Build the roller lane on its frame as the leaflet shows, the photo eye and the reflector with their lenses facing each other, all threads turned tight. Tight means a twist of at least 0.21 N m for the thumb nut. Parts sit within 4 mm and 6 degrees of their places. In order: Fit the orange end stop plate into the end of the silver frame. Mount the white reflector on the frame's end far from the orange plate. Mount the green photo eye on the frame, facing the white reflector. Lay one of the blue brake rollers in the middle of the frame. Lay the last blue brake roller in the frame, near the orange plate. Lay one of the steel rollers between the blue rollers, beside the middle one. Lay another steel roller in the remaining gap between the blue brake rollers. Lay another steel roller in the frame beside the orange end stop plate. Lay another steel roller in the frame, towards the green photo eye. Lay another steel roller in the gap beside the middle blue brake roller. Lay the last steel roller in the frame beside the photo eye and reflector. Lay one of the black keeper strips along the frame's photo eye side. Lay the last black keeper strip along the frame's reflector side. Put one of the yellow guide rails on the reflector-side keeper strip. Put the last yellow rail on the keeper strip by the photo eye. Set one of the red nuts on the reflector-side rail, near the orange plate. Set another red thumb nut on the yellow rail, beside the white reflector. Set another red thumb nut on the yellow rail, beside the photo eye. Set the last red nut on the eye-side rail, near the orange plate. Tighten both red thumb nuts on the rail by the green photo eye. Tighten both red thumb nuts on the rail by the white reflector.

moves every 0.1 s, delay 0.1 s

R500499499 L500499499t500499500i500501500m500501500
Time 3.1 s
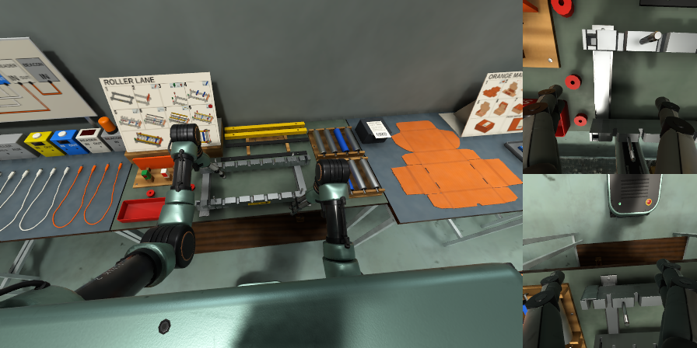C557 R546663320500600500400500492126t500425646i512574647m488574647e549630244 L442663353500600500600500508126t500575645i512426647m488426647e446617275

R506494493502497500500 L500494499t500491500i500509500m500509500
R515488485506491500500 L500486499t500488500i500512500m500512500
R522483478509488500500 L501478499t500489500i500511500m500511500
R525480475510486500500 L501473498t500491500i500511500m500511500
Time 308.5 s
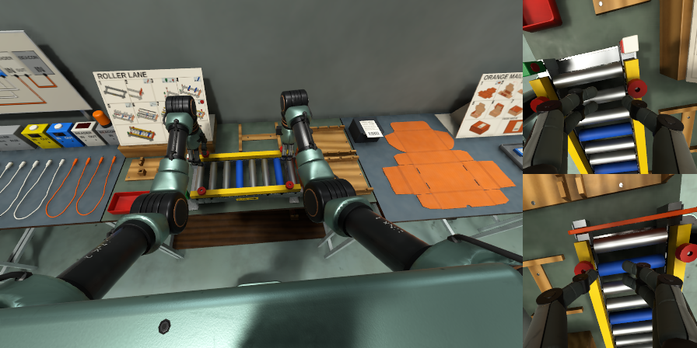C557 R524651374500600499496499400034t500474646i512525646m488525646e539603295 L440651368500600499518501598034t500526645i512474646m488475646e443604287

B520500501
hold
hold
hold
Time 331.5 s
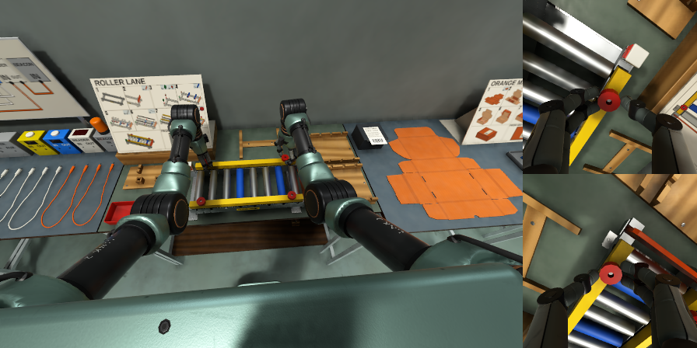C557 R524658376500600500572500431031t500476645i512524647m488524646e540603297 L441658369500600500440500580029t500524645i512476646m488479646e443604289

R501499498500444500500 L500499498500444500500t500499500
R500499498500445500500 L500499498500445500500t500499500
R500499498500445500500 L501499498500445500500m500501500
R500498498500445500500 L501499498500445500500
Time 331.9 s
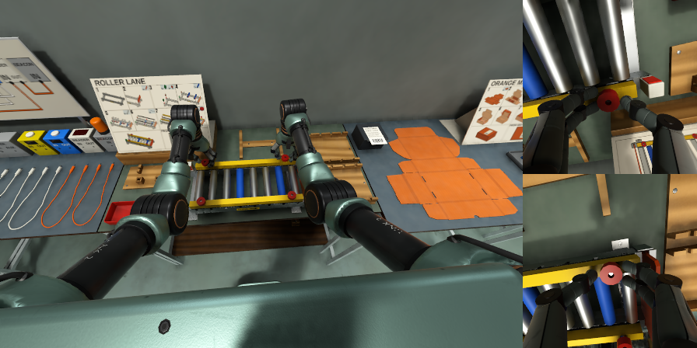C557 R524658375500600500600500506034t500474645i512525647m488525646e540603297 L441658369500600500400500510030t500523644i512475646m488478645e443605289

R501498498500444500500 L500499497500444500500
R501499497500444500500 L500499497500444500500m500498500
R501499498500444500500 L500498498500443500500t500501501
R501499498500445500500 L501498498500445500500m500498501
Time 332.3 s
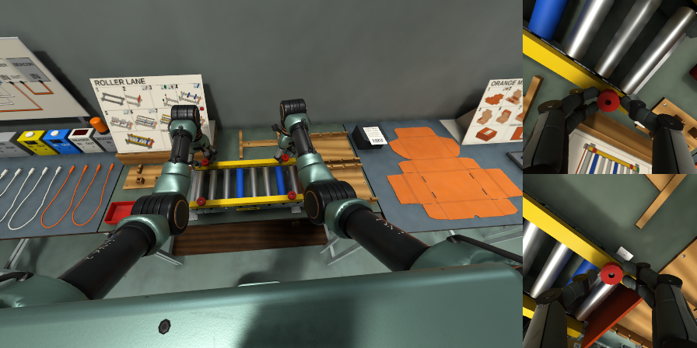C557 R524658375500600500564500577034t500474645i512525647m488525646e540604296 L441658369500600500425500434030t500523644i512475646m488477646e443605289

R501498499500443501500 L501499498500444500500
R501499498500443501500 L501499498500443500500t500501500
R501499499500443500500 L501499499500443500500t500502500i500499500m500499500
R501499499500445500500 L501499499501445500500
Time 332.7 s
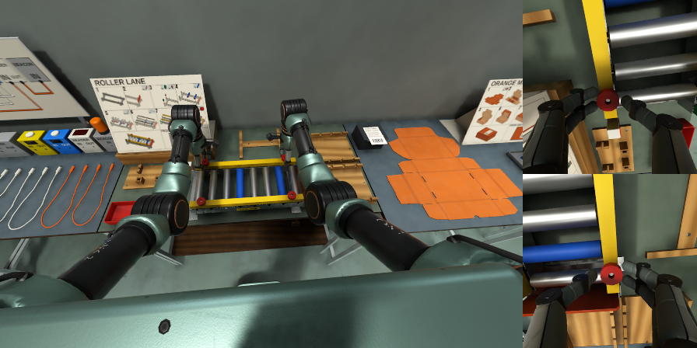C557 R525658375500600500486500599034t500474645i512525647m488525646e540604296 L441658368500600499499499400032t500524645i512475646m488476647e443605289

R501498499500445500500 L501499499501445500500m500499500
R501498499500443500500 L501498498500443500500
R501499499500443500500 L501498499500443500500
R500499499500445500500 L501499499500445500500
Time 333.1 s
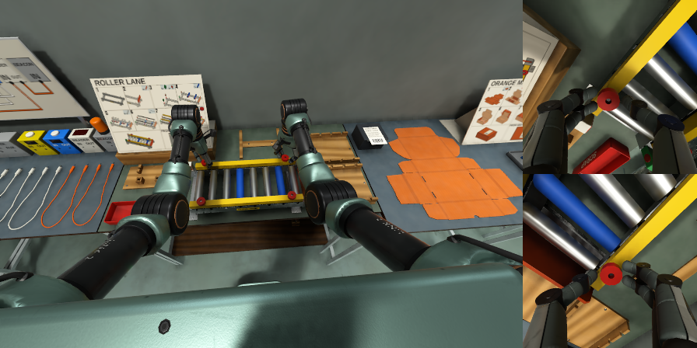C557 R525658375500600500418500557034t500474645i512525647m488525646e540604297 L441658369500600500572500431034t500526645i512475647m488475646e443605289

R500499499500445500500 L501499499500445500500
R500499499500445500500 L500499499500445500500
R501499499500443500500 L500498500501443500500
R500498499500444500500 L500498500501444500500
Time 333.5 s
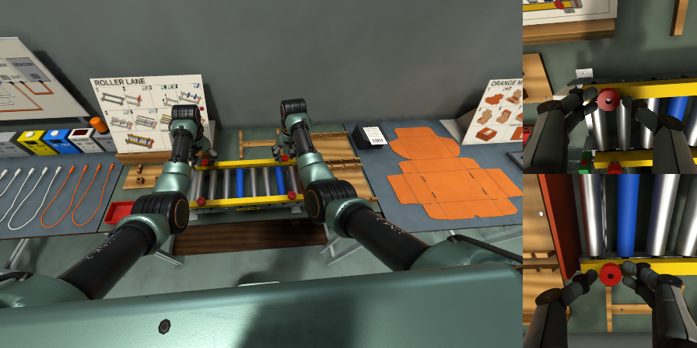C557 R525658375500600500402500479034t500474645i512525647m488525646e540604297 L441658369500600500600500506034t500526645i512475647m488475646e443604289

R500498499500444501500 L500499499500444500500
R500499499500445501500 L500499499500445500500
R500499499500444500500 L499499499500444500500
R499499499501444500500 L500499499500444500500
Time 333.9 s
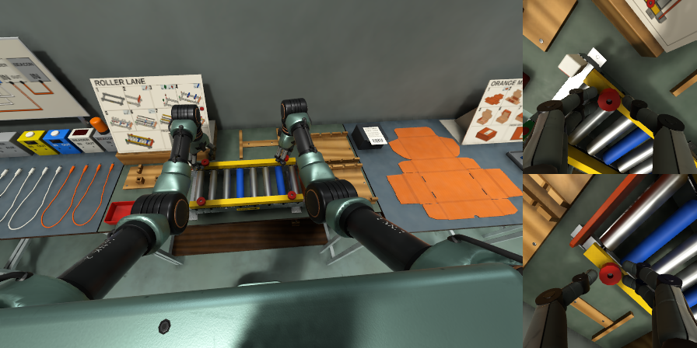C557 R525658376500600500449500414034t500474645i512525647m488525646e540603297 L441658369500600500564500577034t500526645i512475647m488475646e443604289

R499499499500456500500 L499499499500456500500
R500499498500478500500 L500498499500478500500
L500498498500494500500
hold
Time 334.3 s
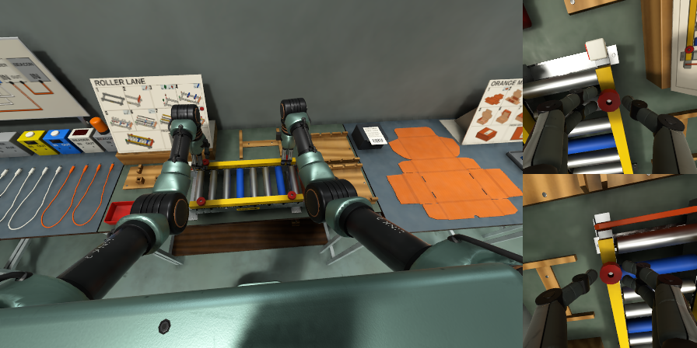C557 R525658376500600500497500400034t500474645i512525647m488525646e540603297 L441658369500600500519500598034t500526645i512475647m488475646e443604289

R500499498500500500500
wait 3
R501499499
hold
R501499499
hold
hold
R500499499500502500500t500503500i500496500m500496500 L500499499500502500500t500497500i500504500m500504500
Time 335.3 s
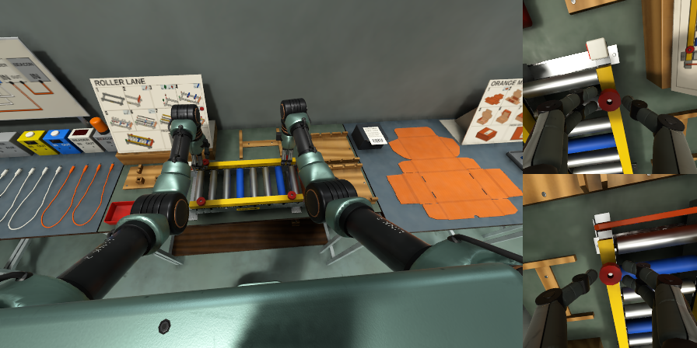C557 R525658376500600500497500400034t500474645i512525647m488525646e540603297 L441658369500600500519500598034t500526645i512475647m488475646e443604289

R500499499500504500500t500504500i500495500 L500499499500504500500t500496500i500505500m500505500
R501499499500505500500t500504500i500495500m500495500 L500499499500505500500
R501499498500505500500t500504500i500495500m500495500 L500499498500505500500t500496501i500505500m500505500
R500499498501504500500t500504500i500495500m500495500 L501499498500504500500t500501500i500505500m500505500
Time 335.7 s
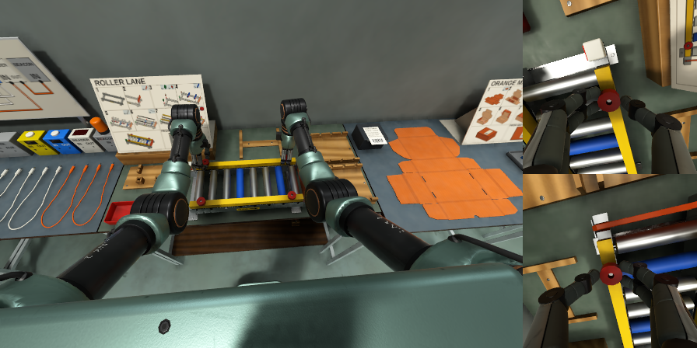C557 R525658376500600500491500400027t500477645i512521647m488522647e540603297 L441658369500600500524500597027t500523645i512479647m488479647e443604289

R500499498501508500500t500501500m500501500 L501499498500508500500t500489496i500509497m500509497
R501499499500526500500t500512496i500491497m500491497 L501499498500526500500t500476489i500517493m500518493
R501499499500544500500t500525488i500482492m500481492 L501499499500544500500t500465481i500525488m500524488
R501499499500554500500t500527487i500480491m500478491 L501498499500554500500t500467482i500524489m500523489
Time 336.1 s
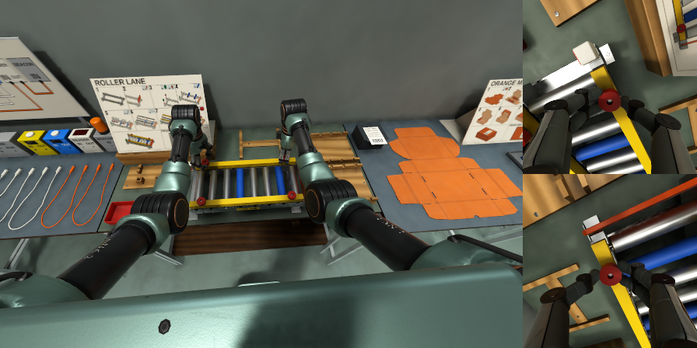C557 R525658376500600500465500406022t500480645i512518647m488520646e540603297 L441659369500600500549500587022t500521645i512482646m488483646e443604289

R500498498500556500500t500522490i500483493m500481493 L500498498501556500500t500472487i500522491m500520492
R500498498500557500500t500523490i500482493m500480493 L500498498501557500500t500477490i500519493m500516494
R500498498500555500500t500526487i500479491m500478491 L500498498500555500500t500474488i500521491m500519492
R500498498500556500500t500527487m500477491 L500498498500556500500t500477490i500519493m500517494
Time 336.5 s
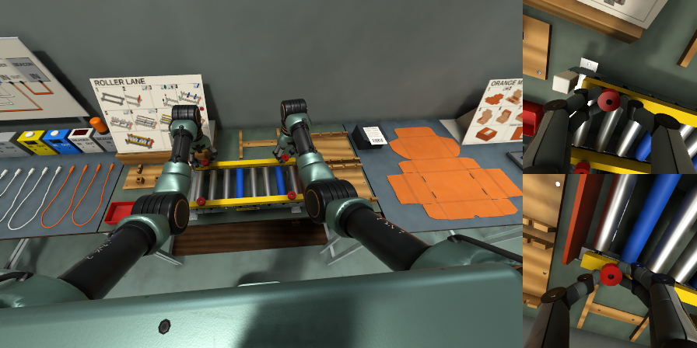C557 R525659375500600500407500462020t500481644i512517646m488519646e540603297 L441659369500600500597500523021t500520644i512482646m488483646e443605289

R500498498500555500500t500530484i500476489m500475489 L500498498500555499500t500474488i500521491m500519492
R500498498500556500500 L500498498500556499500t500477490i500519493m500517494
R500498498500555499500t500532482i500474488m500473488 L500498498500555500500t500474488i500521491m500519492
R500498498500557499500 L500498498500557500500t500477490i500519492m500517493
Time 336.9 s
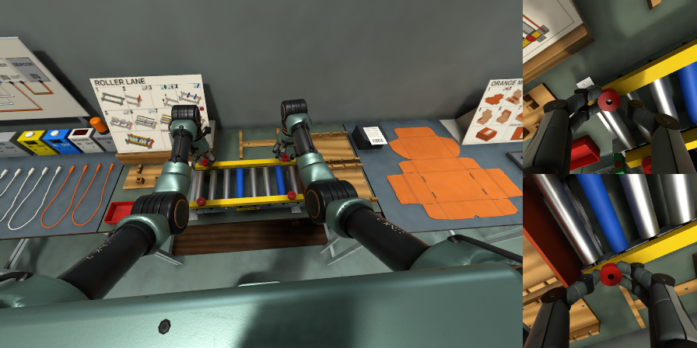C557 R525659375500600499409500541020t500481644i512517646m488519646e540604297 L441659369500600500584500446021t500520644i512482646m488483646e443605289

R500498498501556500500 L500498498500556500500t500475489i500520492m500518493
R500498498501556500500 L500498498500556499500t500477490i500519493m500517494
R500498498500557500500 L500498497500557500500
R500498498500555500500 L500498498500555500500t500474488i500522491m500519492
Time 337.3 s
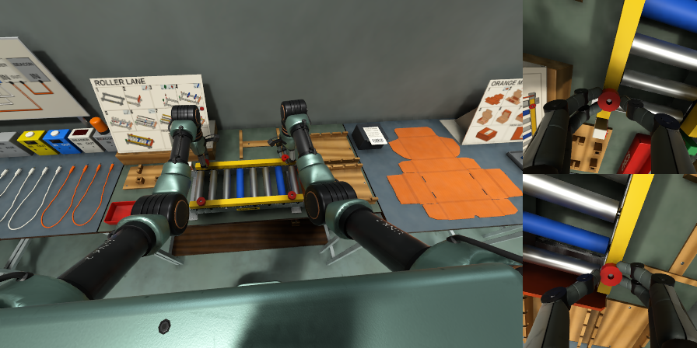C557 R525659375500600500468500595020t500481644i512517646m488519646e540604296 L441659369500600500517500402021t500520644i512481646m488483646e443605288

R500498498500557500500 L500498498499557500500t500477490i500519492m500517493
R500498498500556500500 L500498498499556500500
R500498498500556500500 L500498498500556500500
R500498498500556500500 L500498498500556500500
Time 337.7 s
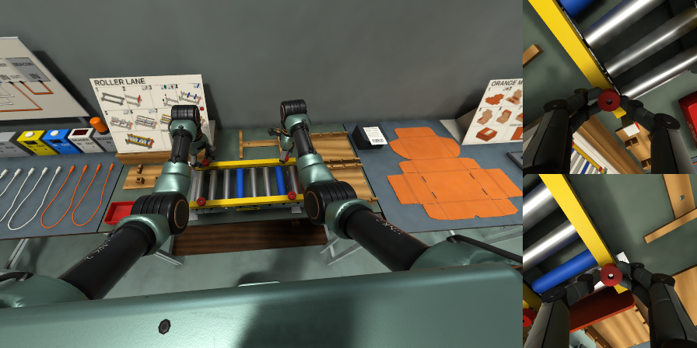C557 R525659375500600500548500588020t500481644i512517646m488519646e540604296 L441659369500600500440500420021t500520644i512481646m488483646e443605288

R500498499500556500500 L500498498500556500500
R500498499500556500500 L500498498500556500500
R500498498500555500500 L500498498500555500500t500475489i500520492m500518493
R500498498500556500500 L500498498500556501500t500472487i500523490m500521491
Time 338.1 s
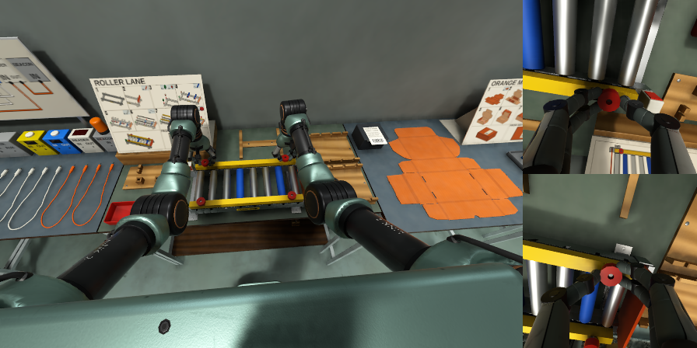C557 R524659375500600500597500525020t500481644i512517646m488519646e540604296 L441659369500600500401500490021t500520644i512481646m488483646e443605288

R500498499500556500500 L500498498500556501500t500469484i500526488m500523489
R501498498500556500500 L500498498500556500500t500472487i500523490m500521491
R501498498500556500500 L500498498500556500500t500469484i500525488m500523489
R501498498500555500500 L500498498500555500500t500468483i500527488m500524489
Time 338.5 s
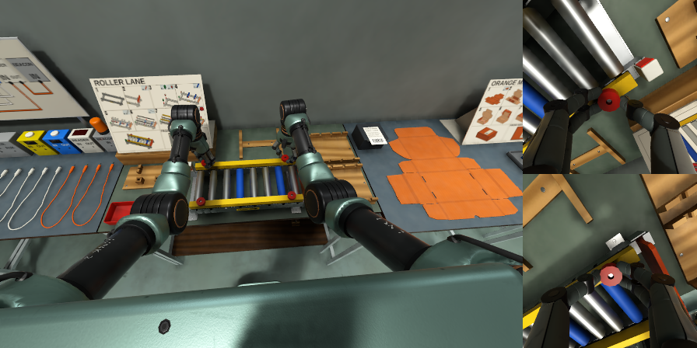C557 R524659375500600500584500446020t500481644i512517646m488519646e540603296 L441659369500600500425500566021t500520644i512482646m488483646e443604289

R501498498501552500500 L500498498501552500500
R500498498501533500500 L500498498501533500500
R500498498500512500500 Lt500473487i500523491m500520492
Lt500474488i500521491m500519492
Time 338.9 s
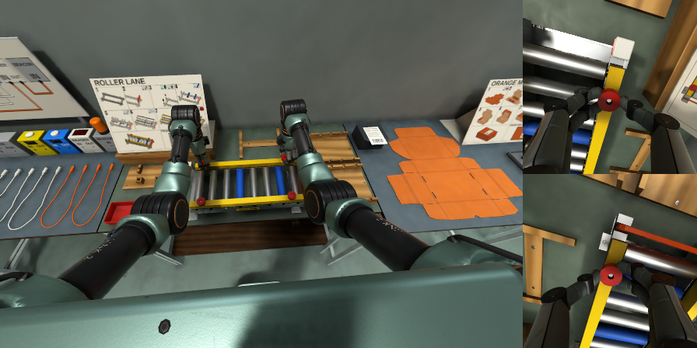C557 R525659376500600500539500408020t500481644i512517646m488519646e540604296 L441659369500600500475500597021t500520644i512482646m488483646e443605289

Lt500475488
Lt500477490i500519492m500516494
hold
hold
R499497498
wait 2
R499497497501498500500t500517493i500486495m500486495 L499498498500498500500t500488496i500510497m500509497
R499497497501495500500t500499500i500499500m500499500 L499498498500496500500t500501500i500501500m500501500
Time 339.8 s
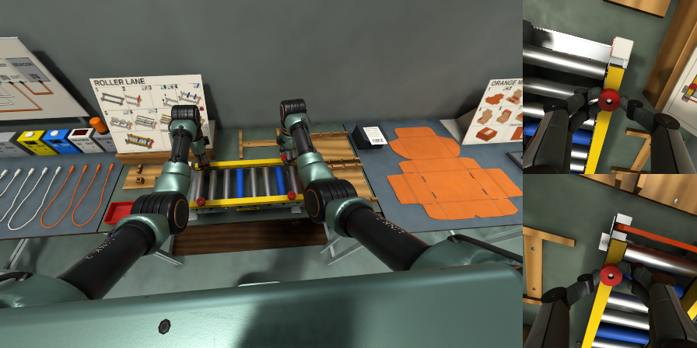C557 R525659375500600500539500408020t500481644i512517646m488519646e540603297 L441659369500600500475500597021t500520645i512481646m488483646e443604289

R499497498500494500500t500499500i500501500m500501500 L499498498500494500500t500501500i500499500m500499500
R499497498500491500500t500498500i500503500m500503500 L499498498501491500500t500502500i500497500m500498500
R499498498500475500500t500498500i500504500m500504500 L499499498501474500500t500503500i500496500m500496500
R499499498500457500500t500497500 L499499498500455500500
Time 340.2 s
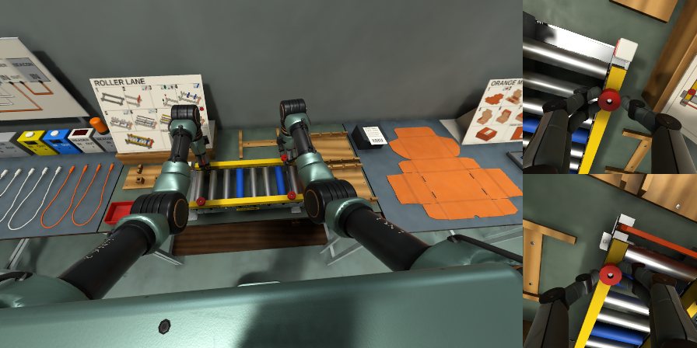C557 R524658376500600500547500412025t500478645i512519647m488521646e540603297 L441659369500600500467500594026t500523645i512480646m488480647e442604289

R500499498500448500500i500502500 L500499498500446500500
R500499498500447500500t500499500 L500499498500445500500t500499499m500499499
R501499498500447500500t500501499i500500499 L501499498500445500500i500499500
R501499498500447500500 L500499498500445500500t500500501i500498500m500498500
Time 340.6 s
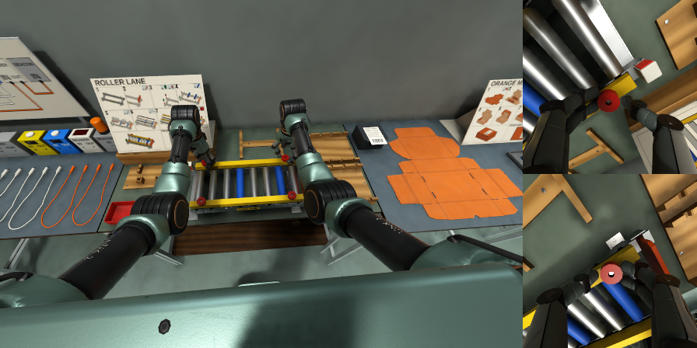C557 R524658375500600500593500463031t500475645i512523647m488524646e540603297 L441659369500600501413500549031t500525645i512477647m488478646e443605289

R501499498500448500500t500499500i500502500m500501500 L500499498500446500500t500501501
R500499497500448500500t500498501 L500499497500446500500t500502501m500498501
R500499497500447500500 L501499498500445500500
R500498498500446500500m500501500 L501499498500444500500
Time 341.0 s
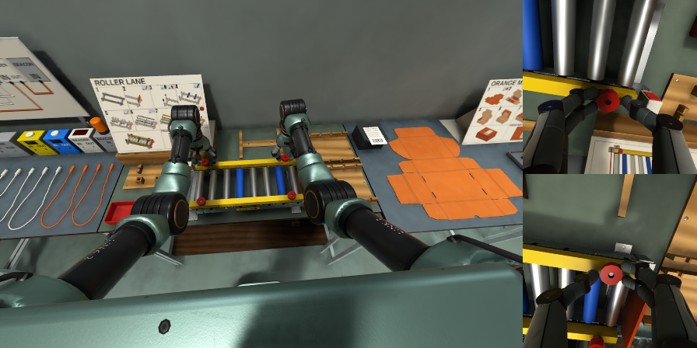C557 R524658375500600500592500539031t500475645i512524646m488524646e540604296 L441659369500600500405500470033t500525645i512475647m488476646e443605289

R501498498500446500500t500499500i500501500 L501498498500444500500m500499500
R501499498500446500500t500499500 L501498498500444500500
R501499498500447500500 L501499498500444500500
R501499499500447500500 L501499498500445500500
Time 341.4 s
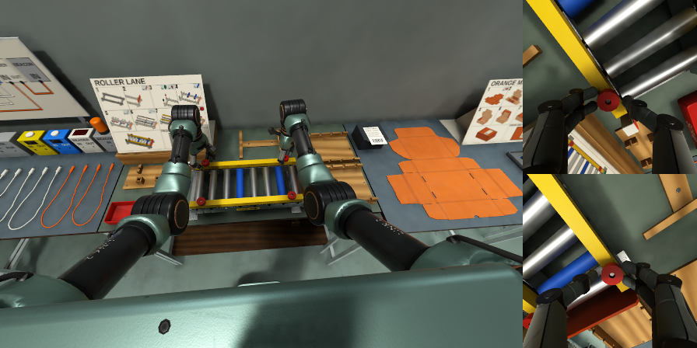C557 R524658375500600500537500593034t500474645i512525647m488525647e540604296 L441659369500600499457499410034t500526645i512475647m488475647e443605289

R502499499500447500500 L501499499501445500500
R501499499500447500500 L501499499501445500500
R501499499500446500500 L501499499500444500500
R501498499500446500500 L501498499500444500500
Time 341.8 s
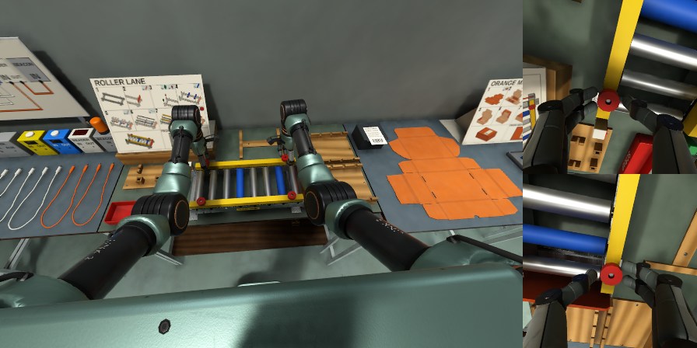C557 R525658375500600500462500592034t500474645i512525647m488525647e540604296 L441659369500600500535500406034t500526645i512475647m488475647e443605289

R501498499500447500500 L500498499500445500500
R501499499500447500500 L500499499500445500500
R501499499500447500500 L500499499500445500500
R500499499500447500500 L500498499501445500500
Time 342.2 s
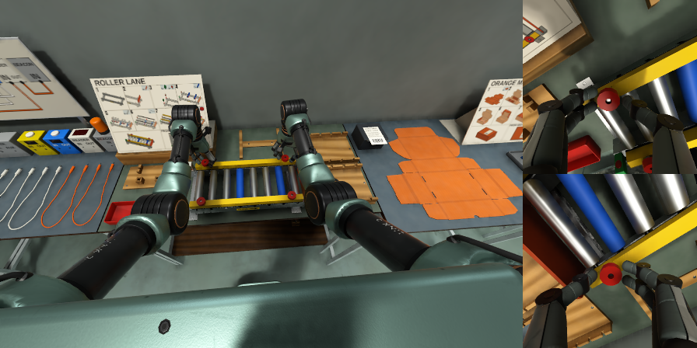C557 R525658375500600500407500537034t500474645i512525647m488525647e540604296 L441659369500600499593499462034t500526645i512475647m488475647e443604289

R500498499500447500500 L500498499501444500500
R500498499500448500500 L500499499500445500500
R500498499500447500500 L500499499500445500500
R500499499500446500500 L500499500500445500500
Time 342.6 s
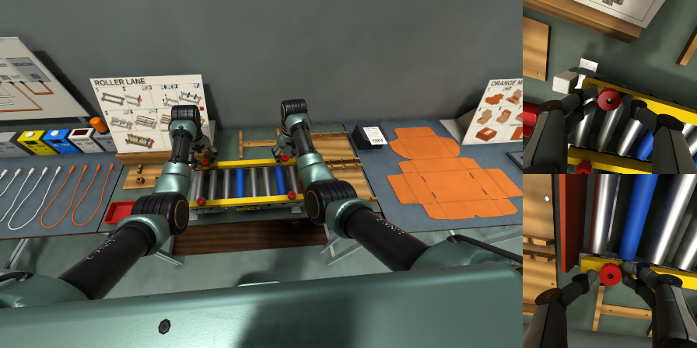C557 R525658375500600500408500461034t500474645i512525647m488525647e540604297 L441659369500600500591499542034t500526645i512475647m488475647e443605289

R500499499500447500500 L500499499500445500500
R500499499500451500500 L500498499500449500500
R500499499500468500500 L500498499500467500500
hold
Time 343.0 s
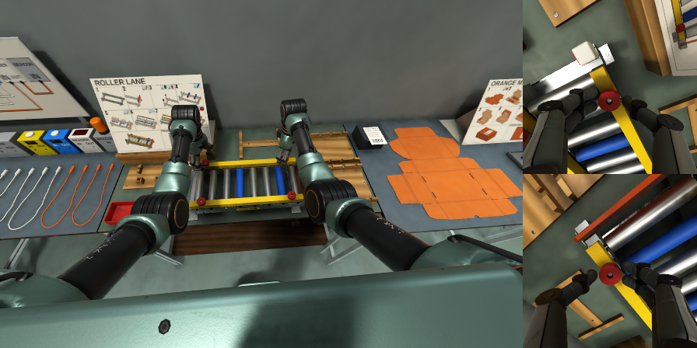C557 R525658375500600500460500408034t500474645i512525647m488525647e540603297 L441659369500600500534500594034t500526645i512475647m488475647e443605289

L500499498500498500500
hold
hold
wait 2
R500500499
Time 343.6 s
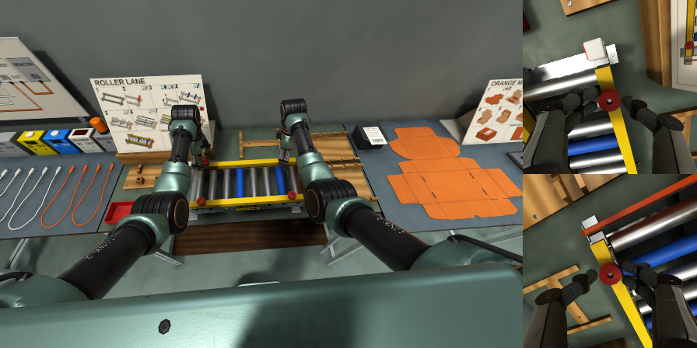C557 R525658376500600500470500405034t500474645i512525647m488525647e540603297 L441659369500600500523500597034t500526645i512475647m488475647e443604289

hold
hold
hold
R501498498500502500500t500504500i500495500m500495500 L500499499500502500500t500495500i500505500m500505500
R501499498500504500500 L500499499500504500500
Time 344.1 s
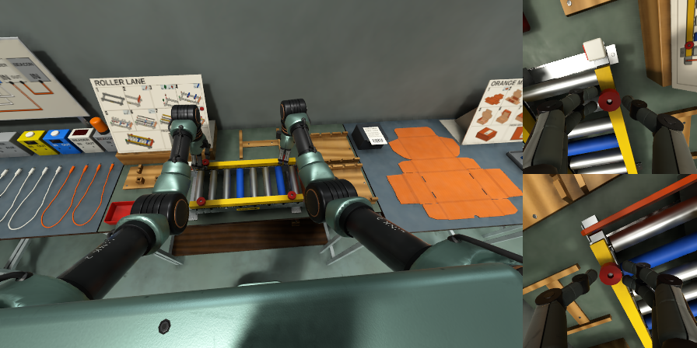C557 R525659376500600500470500405034t500474645i512525647m488525647e540603297 L441659369500600500524500597034t500526645i512475647m488475647e443604289

R501499498500504500500t500504500i500495500m500495500 L500499499500505500500t500495500i500505500m500505500
R500499498500504500500t500504500i500495500m500495500 L501499498500504500500t500495500i500505500m500505500
R500499499501505500500t500504500i500496500m500499500 L501499498500504500500t500494498i500504499m500504499
R500499499501508500500t500501500i500499500 L501499498500508500500t500481492i500514495m500514495
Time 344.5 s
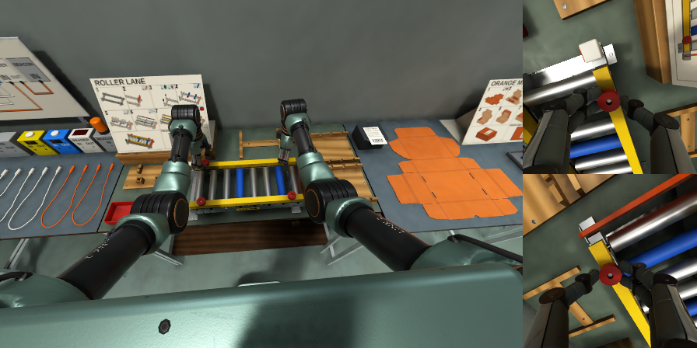C557 R525659376500600500464500407025t500478645i512520647m488520647e540603297 L441659369500600500530500595025t500522646i512480647m488479647e443604289

R501499498500525500500t500512495i500490496m500489496 L501499498500524500500t500470484i500522490m500523490
R501499498500543500500t500522490i500482493m500481493 L501499498500542500500t500467481i500525488m500526488
R501499498500552500500t500520491i500484494m500483494 L501498497500550500500t500467481i500525489m500527488
R501498498500554500500t500522490i500482493m500482493 L501498497500552500500t500467482
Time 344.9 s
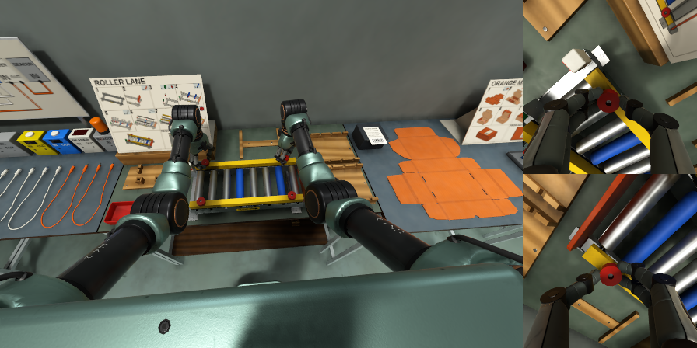C557 R525659375500600500427500432021t500480644i512518646m488519646e540604296 L441659369500600500568500574021t500519644i512483646m488481646e443604289

R501498498500554500500 L501498497500551500500
R501498497500554500500t500524489i500481492m500481492 L500498496501551500500
R501498497501554500500 L500498496501551500500
R500498497500556499500t500523489 L500498496500553500500
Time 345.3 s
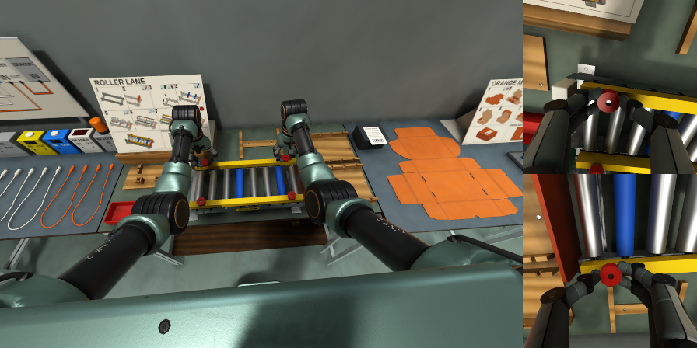C557 R525659375500600500400500505020t500481644i512518646m488518646e540604296 L442659369500600500600500508020t500519644i512483646m488481646e443604288

R500498497500555500500t500526487i500479491m500478491 L500498497500552500500
R500498497500554500500t500529484i500476489m500476489 L499498497500551500500
R500498497500554500500 L499498497500551500500
R500498498500555500500t500530484i500475489m500475489 L499498497500552500500
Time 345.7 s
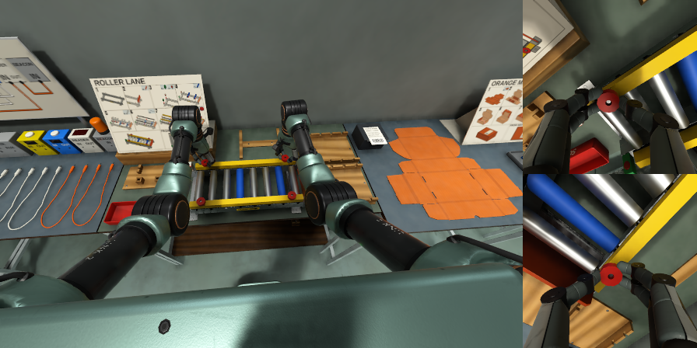C557 R525659375500600500435500576020t500481644i512518646m488518646e540604296 L442659369500600500577500436020t500519644i512483646m488481646e443605288

R500498498500554500500 L499498497500551500500
R500498498500554499500 L499498497500551500500
R500498498500554499500 L499498498499552500500
R500498498500551500500 L499498498499552500500
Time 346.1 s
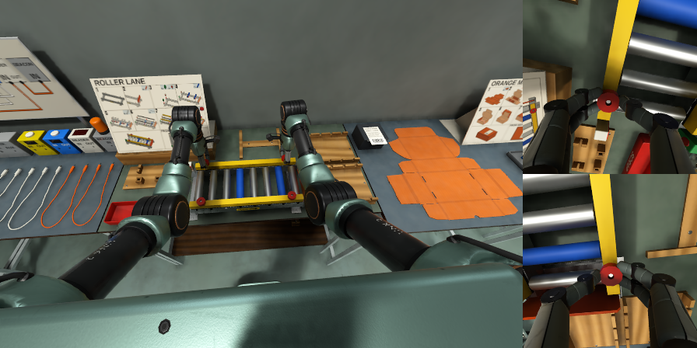C557 R525659375500600500508500600020t500481644i512518646m488518646e540604296 L441659368500600500512500401020t500519644i512482646m488481646e443605288

R500498498500533500500 L499498498500552500500
R500498498500512500500 L499498498500548500500
L499498498500531500500
hold
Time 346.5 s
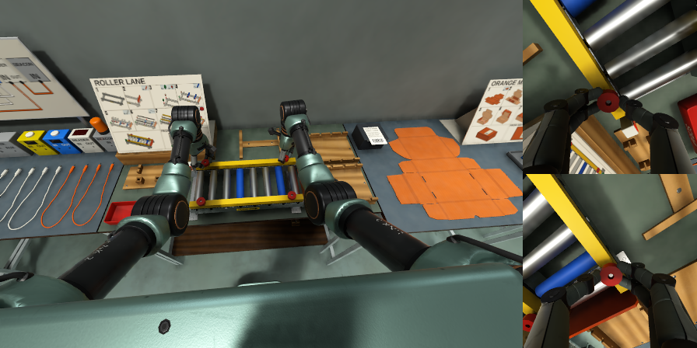C557 R525659375500600500546500589020t500481644i512518646m488518646e540604296 L441659368500600500445500417020t500519644i512482646m488481646e443605288

hold
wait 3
R500497497
hold
hold
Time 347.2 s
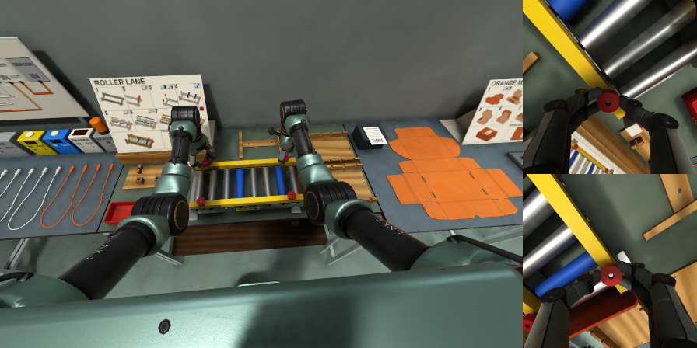C557 R524659375500600500545500589020t500481644i512518646m488518646e540604296 L441659368500600500441500419020t500519644i512482646m488481646e443605288

R500497498500522500500 L500498499500522500500
R500497498500540500500 L499498499500540500500
R500497498500530500500 L499498499500529500500
L500498499500512500500
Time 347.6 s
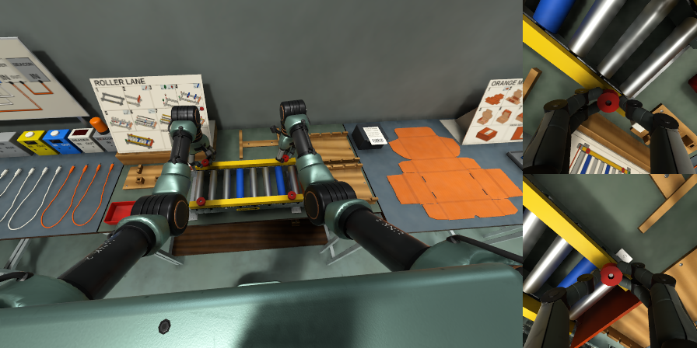C557 R524659375500600500568500573020t500481644i512518646m488518646e540604296 L441659368500600500421500439020t500519644i512482646m488481646e443605288

hold
hold
R500497498500520500500 L500498499500521501500
R500497498500537500500 L500498499500539500500
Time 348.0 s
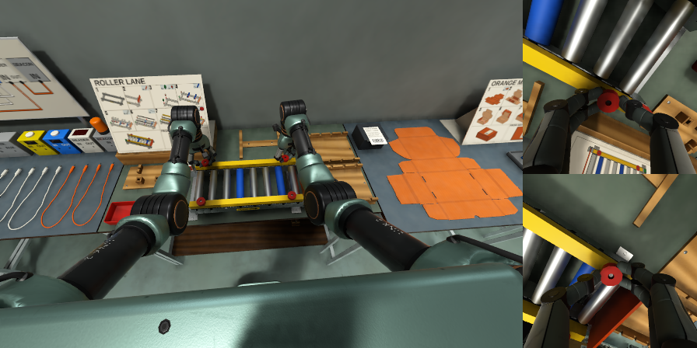C557 R524659375500600500575500566020t500481644i512518646m488518646e540604296 L441659368500600500415500447020t500519644i512482646m488481646e443605288

R500497498500528501500 L500498499500530500500
R500497497500512501500
hold
L500498498501501500500
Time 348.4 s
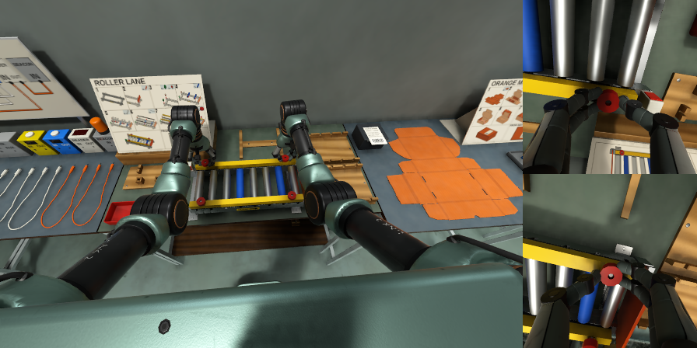C557 R524659375500600500593500536020t500481644i512518646m488518646e540604296 L441659368500600499402500482021t500519644i512482646m488481646e443605288

hold
hold
R500497498500518500500 L500498499500522501500
R500497498500532500500 L501498499500540501500
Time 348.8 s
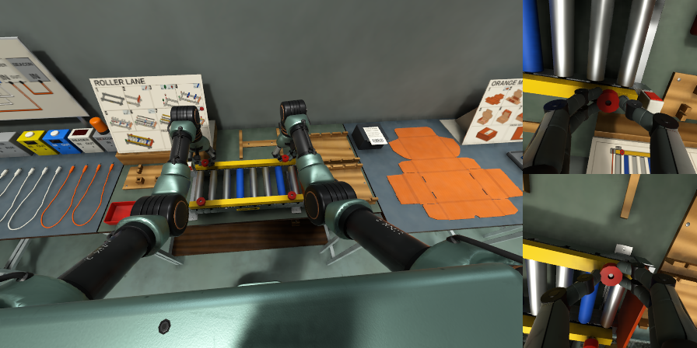C557 R524659375500600500593500536020t500481644i512518646m488518646e540604296 L441659368500600500402500482021t500519644i512482646m488481646e443605288

R500497498500524500500 L501498499500530500500
L501498499500512500500
hold
R500497497500502501500 L501498498
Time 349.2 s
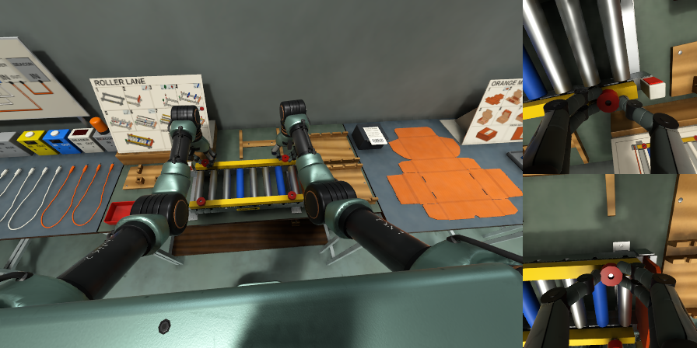C557 R524659375500600500600500507020t500481644i512518646m488518646e540604296 L441659369500600500402500520021t500519644i512482646m488481646e443605288

hold
hold
L501498498500511500500
L501498498500520500500
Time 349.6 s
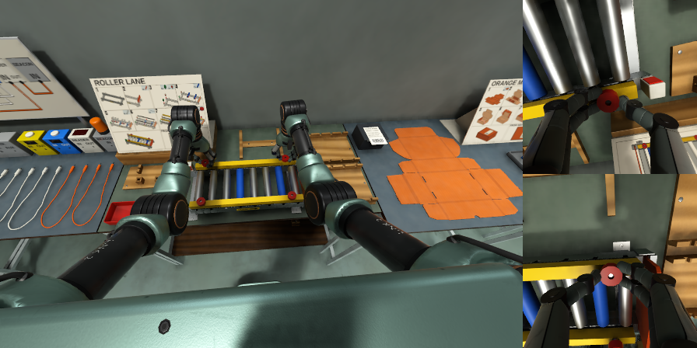C557 R524659375500600500600500507020t500481644i512518646m488518646e540604296 L441659369500600500402500520021t500519644i512482646m488481646e443605288

L501498498500516500500
Lt500468483i500528487
hold
hold
